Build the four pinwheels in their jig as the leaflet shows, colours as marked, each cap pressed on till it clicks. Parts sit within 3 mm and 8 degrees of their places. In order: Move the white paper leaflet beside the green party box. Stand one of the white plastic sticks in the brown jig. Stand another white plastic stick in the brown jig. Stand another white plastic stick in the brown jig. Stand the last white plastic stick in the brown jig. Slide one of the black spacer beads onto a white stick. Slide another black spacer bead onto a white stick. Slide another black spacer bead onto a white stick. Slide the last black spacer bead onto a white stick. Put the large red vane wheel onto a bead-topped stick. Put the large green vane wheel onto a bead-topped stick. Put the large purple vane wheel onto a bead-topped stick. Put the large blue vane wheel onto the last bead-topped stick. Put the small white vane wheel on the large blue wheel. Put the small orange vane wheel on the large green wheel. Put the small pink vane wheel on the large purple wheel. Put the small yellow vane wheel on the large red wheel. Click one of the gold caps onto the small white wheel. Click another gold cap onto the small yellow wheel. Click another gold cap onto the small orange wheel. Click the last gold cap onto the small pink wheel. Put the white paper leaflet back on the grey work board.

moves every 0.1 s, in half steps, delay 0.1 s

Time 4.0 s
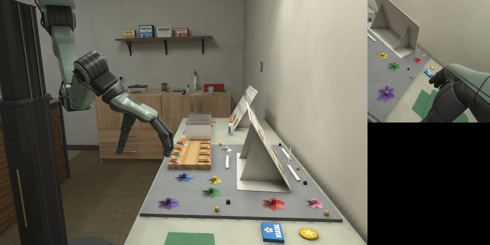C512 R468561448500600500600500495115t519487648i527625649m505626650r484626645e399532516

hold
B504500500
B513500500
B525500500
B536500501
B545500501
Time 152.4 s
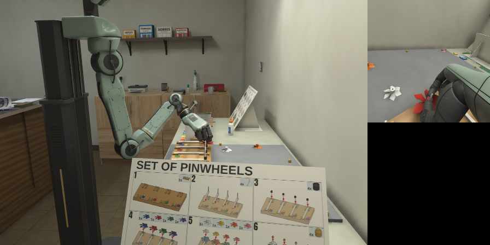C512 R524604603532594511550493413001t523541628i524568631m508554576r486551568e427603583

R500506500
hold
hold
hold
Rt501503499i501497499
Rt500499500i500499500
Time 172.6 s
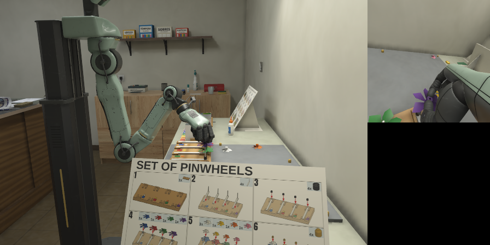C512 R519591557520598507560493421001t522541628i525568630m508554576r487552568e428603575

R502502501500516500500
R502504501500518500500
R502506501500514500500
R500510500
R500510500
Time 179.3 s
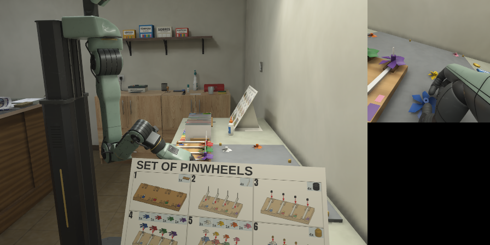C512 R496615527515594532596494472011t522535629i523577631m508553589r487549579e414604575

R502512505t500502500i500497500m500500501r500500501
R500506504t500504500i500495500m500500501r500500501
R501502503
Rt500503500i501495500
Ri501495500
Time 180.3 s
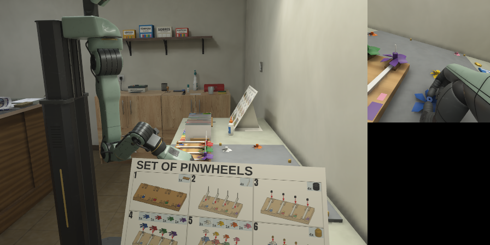C512 R496617528515594531596494472003t522539628i524569630m508553588r487549579e412604577

R499484502t501506498i501495498m500500496r500500496
R502468508500498500500m500500496r500500497
R506456519500496500500m500500496r500500497
R511450538500492500500m500500496r500500497
R515446556503488499500m500500496r500501497
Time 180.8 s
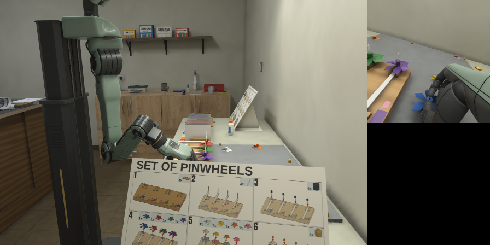C512 R497610531515594531596494474001t523540628i525568630m508552582r487549573e414604575

R520444572503484499500
R525444581502484501500m500500497r500501497
R527448585503484499500
R530454589504482500500m500501498r500501497
R535464591504482500500
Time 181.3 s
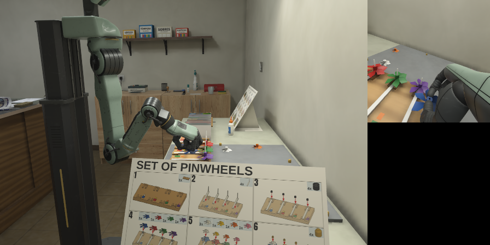C512 R503595552510594534599494488001t523540628i525568630m508552577r487550569e418604572

R539472593503484499500
R539480596503486499500m500501499r500501499
R538486598503488499500
R536492599501490498500
R533496599501492498500
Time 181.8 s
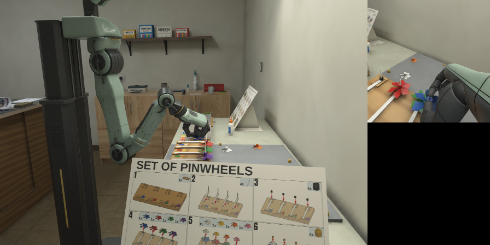C512 R513589578505593536600495501002t523540628i525568630m508554576r487552567e426603571

R530496600501492498500
R529498602501492498500
R528500604501494498500
R528500601501494498500
R524500595499494497500
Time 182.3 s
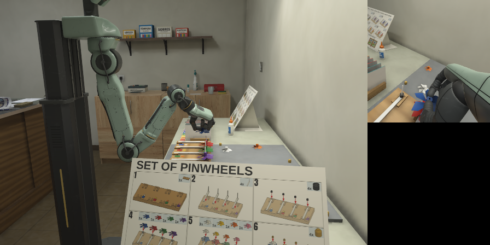C512 R521589606502594535600495508002t523540628i525568630m508554576r487552567e432602575

R522502587499494497500
R519506571501494498500
R515510553
R510512532501498498500
R505512516
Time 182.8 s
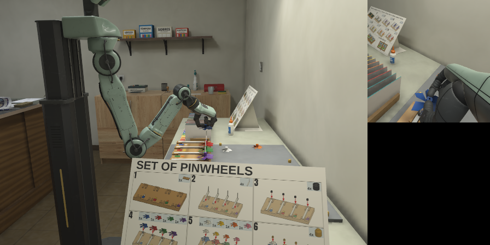C512 R526590625501594534599494513002t523540628i525568630m508554576r487552567e438601581

hold
R500502500
R500500500
hold
hold
R503504499
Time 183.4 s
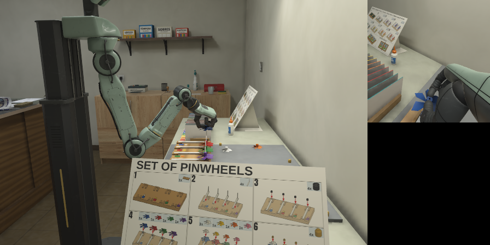C512 R526591626502594534599493513002t523540628i525568630m508554576r487552567e437601581

R504508500
R504510500
R502510501
R500510500
R498512499
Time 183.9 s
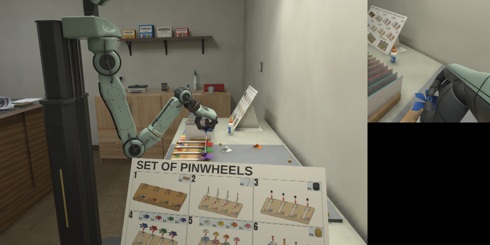C512 R527594627502594534599493513002t523540628i525568630m508554576r487552567e436601581

R498512499
R500510500
R502510501
R500510500
R500510500
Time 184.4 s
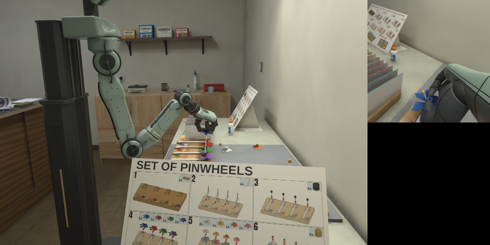C512 R527597627502594535599493513002t523540628i525568630m508554576r487552567e434602580

R500510500
R500512500
R500512500
R500510500
R500510500
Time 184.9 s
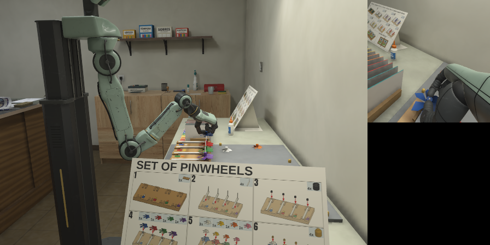C512 R527600627502594534599493513002t523540628i525568630m508554576r487552567e432602580

R500510500
R500510500
R500510500
R500512500
R500512500
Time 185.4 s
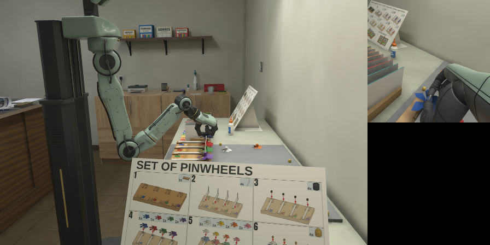C512 R527603627502594534599493513002t523540628i525568630m508554576r487552567e430603579

R498510499
R498510499
R500510500
hold
hold
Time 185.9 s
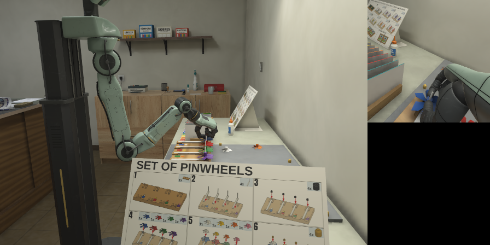C512 R527605627502594534599493513002t523540628i525568630m508554576r487552567e428603579

R500500500
hold
Rt501504499
Rt500501500i500499500
Rt500499500i500501500
hold
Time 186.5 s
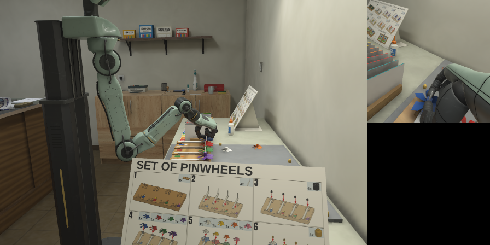C512 R527606627502594534599493513003t523540628i525569630m508554576r487552567e428603579

Rt500499499i500501499
Rt500499500i500501500
Rt500497500i500503500
R500492500t500494500i499508500m500499504r500499504
R500484500t500495500m500499507r500499506
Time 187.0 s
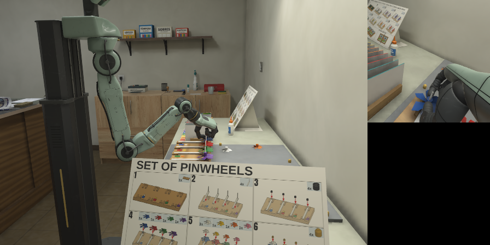C512 R527605627502594534599493513007t522537628i525572630m508554576r487552567e428603579

R502476496t500498501m500500507r500499506
R503474490500498500500t500501501m500500507r500499507
R506486480497496501500m500500507r500499506
R511500472496494503500r500498505
R520502475496492500500r500499503
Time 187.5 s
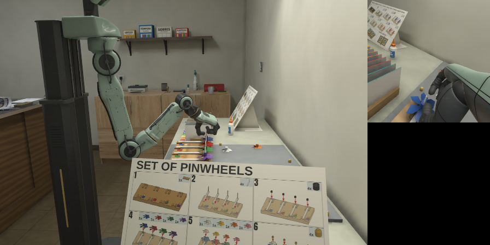C512 R528601623501594533599493515012t522534629i524578630m508553587r487550577e431602579

R529500484496490500500m500500501
R544492494493490501500
R557482503493488501500
R572478505493484501500m500500501
R577480500491482500500
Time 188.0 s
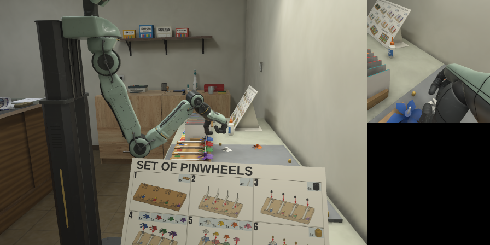C512 R539599621497596528597495526012t522534629i524578630m508553589r487549579e443599580

R569488489492482498500
R554500479495482497500
R537514470497484496500
R520528463498488495500
R505538464499490493500
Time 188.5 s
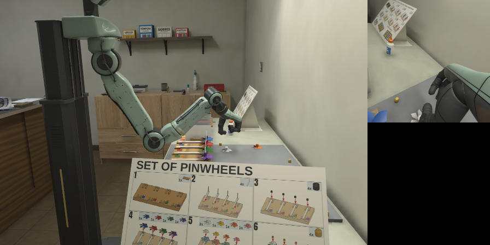C512 R554599615494597522591496542012t522534629i524578630m508553590r487549579e461592580

R499540472500492496500
R496532486499496497500
R496520495
R497512501
hold
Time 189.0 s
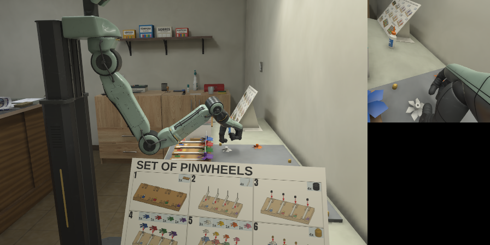C512 R554607610496598521588493546012t522534629i524578630m508553590r487549579e456595577

hold
hold
R497504501
R496510503
R496520507500498500500
R494528511
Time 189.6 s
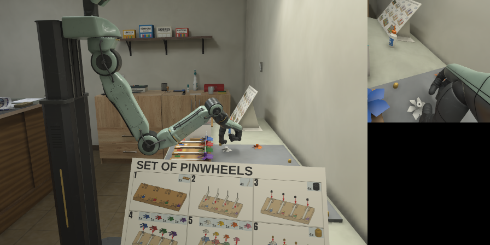C512 R554609611496598521588493546012t522534629i524578630m508553590r487549579e455595577

R493532510
R494528508t500502500i500499501
R496522507t500501500i499500500
R497518505t500503499i500498499m500500498r500500499
R498512504t500501500i500499500m499500500r500500501
